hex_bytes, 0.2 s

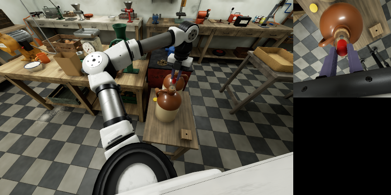R 163 350 448, 1 100 0, 88 -1 -47, 21. Base. Camera 747, 0 76 65, 100 0 0

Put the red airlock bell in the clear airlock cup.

7FE7FD881800800800D8D800800800
